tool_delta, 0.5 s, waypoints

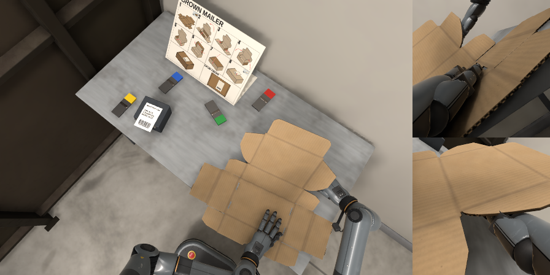R 458 1008 126, -14 96 26, -44 -30 85, 26, tips 58 103 74, 33 143 97, 6 150 105, -22 144 97. L 244 1076 -66, 21 93 32, -53 38 -76, 29, tips 59 -103 74, 33 -143 93, 6 -154 100, -22 -145 95. Base. Camera 1827, 1 95 31, 100 -1 0

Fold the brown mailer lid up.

R515508480505505480501t501499500i500501499m500503496r500500500 L495503516500492504484t499500500i500502503m500512511r501504505 B500500500
